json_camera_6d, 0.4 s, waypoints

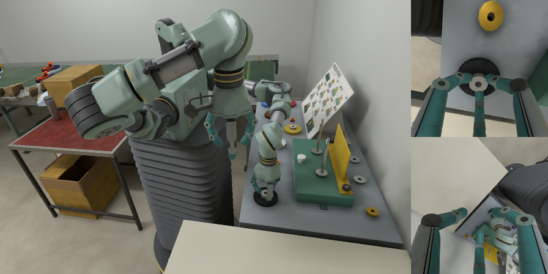R 61 17 577, 10 83 54, 6 -55 83, 52, tips 0 -34 146, 30 17 146, -29 17 146. L 229 209 937, 10 83 54, 85 -36 40, 28, tips 0 21 146, 20 -12 146, -19 -11 146. Base. Camera 736, -10 -84 -54
{"right": {"position": [0.061, 0.017, 0.577], "rotation": [-0.994, 0.049, 0.099, 0.057, -0.548, 0.834], "gripper": 0.052, "thumb": [0.000, -0.034, 0.146], "index": [0.030, 0.017, 0.146], "middle": [-0.029, 0.017, 0.146]}, "left": {"position": [0.229, 0.209, 0.937], "rotation": [-0.525, -0.421, 0.740, 0.846, -0.356, 0.397], "gripper": 0.028, "thumb": [0.000, 0.021, 0.146], "index": [0.020, -0.012, 0.146], "middle": [-0.019, -0.011, 0.146]}, "base": [0.000, 0.000, 0.000]}

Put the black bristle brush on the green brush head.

{"right": {"position": [0.061, 0.017, 0.577], "rotation": [-0.994, 0.048, 0.099, 0.057, -0.548, 0.834], "gripper": 0.051, "thumb": [0.000, -0.033, 0.147], "index": [0.029, 0.016, 0.146], "middle": [-0.029, 0.017, 0.146]}, "left": {"position": [0.230, 0.186, 0.927], "rotation": [-0.525, -0.421, 0.740, 0.846, -0.356, 0.397], "gripper": 0.013, "thumb": [0.000, 0.013, 0.143], "index": [0.011, -0.006, 0.142], "middle": [-0.009, -0.006, 0.142]}, "base": [0.000, 0.000, 0.000]}
